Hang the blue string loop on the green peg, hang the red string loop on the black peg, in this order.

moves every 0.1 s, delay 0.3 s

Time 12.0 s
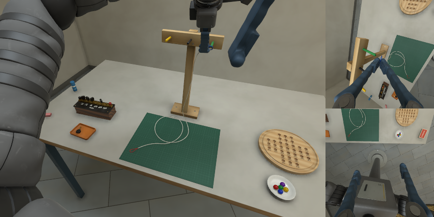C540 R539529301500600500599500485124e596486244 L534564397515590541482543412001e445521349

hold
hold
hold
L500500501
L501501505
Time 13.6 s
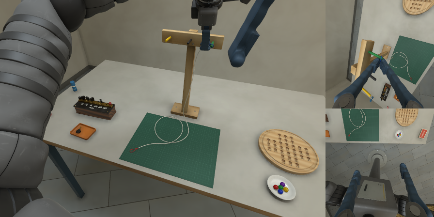C540 R539529301500600500599500485124e596486244 L536564405515590540482543411001e450522350

hold
hold
hold
hold
hold
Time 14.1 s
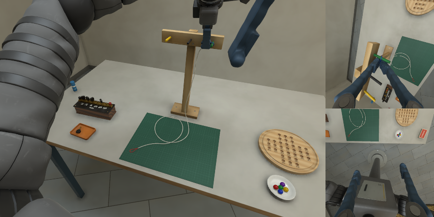C540 R539529301500600500599500485124e596486244 L538565409515590540482543411001e453523350

hold
hold
hold
hold
hold
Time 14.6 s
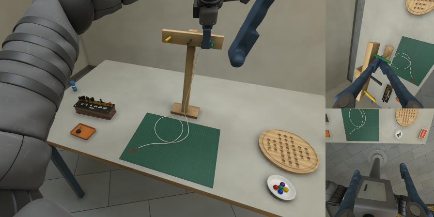C540 R539529301500600500599500485124e596486244 L538565409515590541482543412001e453523350

hold
hold
L501500500500500500510
L501500500500500500507
hold
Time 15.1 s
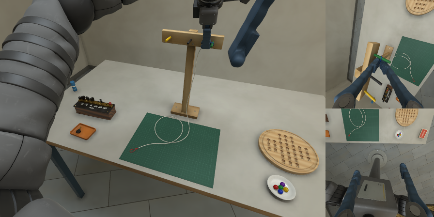C540 R539529301500600500599500485124e596486244 L538565409515590541482543412001e453523350

L500500500
hold
L497495499
L493487496
L485481485
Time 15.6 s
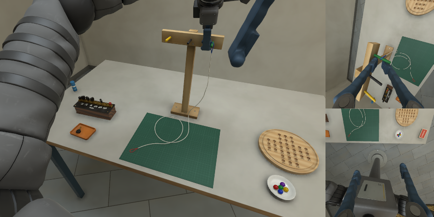C540 R539529301500600500599500485124e596486244 L538565409515590541482543412013e453523350

L478479470
L475484460
L478491458
L485497468
L492501481
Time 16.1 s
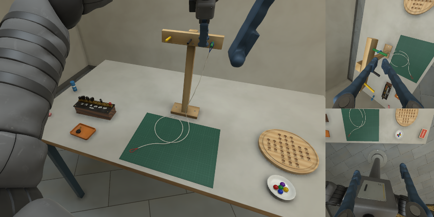C540 R539529301500600500599500485124e596486244 L532559402516590541482543412013e445519348

hold
hold
hold
hold
hold
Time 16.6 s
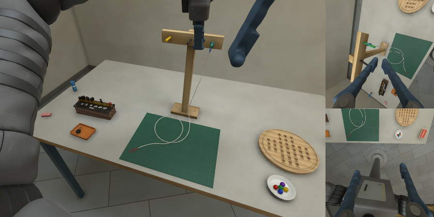C540 R539529301500600500599500485124e596486244 L528558394515590541482543412013e439518347

hold
hold
hold
hold
hold
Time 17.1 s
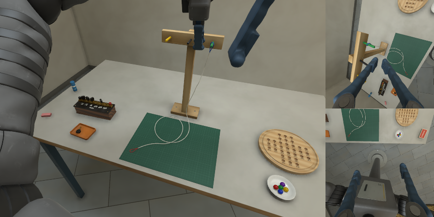C540 R539529301500600500599500485124e596486244 L528558394515590541482543412013e439518347

hold
hold
hold
hold
hold
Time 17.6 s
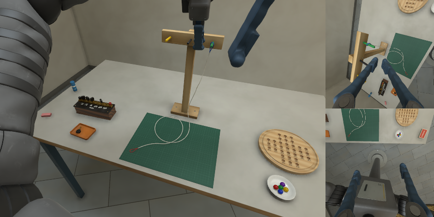C540 R539529301500600500599500485124e596486244 L528558394515590541482543412013e439518347

hold
hold
hold
hold
L493512497499497498496
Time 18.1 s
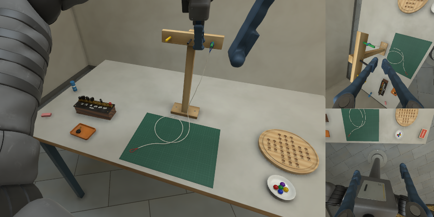C540 R539529301500600500599500485124e596486244 L528558394515590541482543412013e439518347

L485525494497493496500
L475541491495489495500
L468551488494486493500
L464557486493485493500
L461559485492484493500
L460559485492484493500
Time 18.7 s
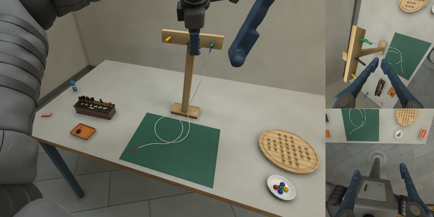C540 R539529301500600500599500485124e596486244 L523567392516591539491541409008e431524349

L460560485492483493500
L459560485492483493500
L459559484492483494500
L460559484492483494500
L460559484492483494500
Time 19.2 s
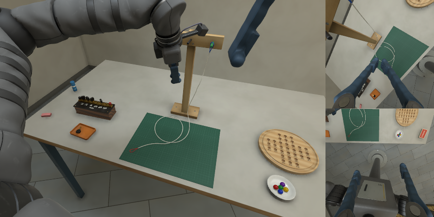C540 R539529301500600500599500485124e596486244 L507591386517593534516531406008e413540348

L461560485492483494500
L461560486492483495500
L463561486492483495500
L464563486492483495500
L467564487492483495500
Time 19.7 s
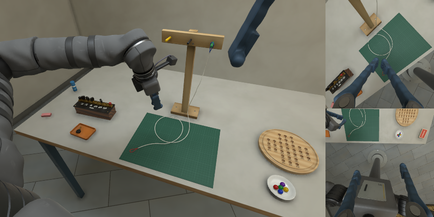C540 R539529301500600500599500485124e596486244 L491615380518594527540518410008e397553341

L470564488492483496500
L476560491493484496500
L482554493494486497500
L489544496496491498500
L494534497498495499500
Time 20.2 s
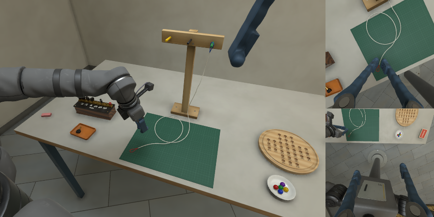C540 R539529301500600500599500485124e596486244 L477641375518596521562505422008e388562334

L497521499499498499500
L499510499
hold
hold
hold
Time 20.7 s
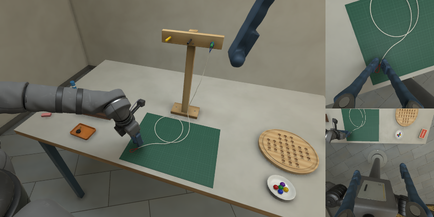C540 R539529301500600500599500485124e596486244 L473657373518597518570500429008e388566333

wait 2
L494502497
L489505495
L489508495
L493509496
L498510498
L499510499500499500500
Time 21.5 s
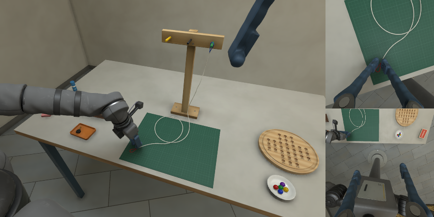C540 R539529301500600500599500485124e596486244 L471658372519597518570500429008e386566332

L500508500500496500500
L500505499500492500500e503499503
L499504499500488500500
L499504499500486501500
L501504498
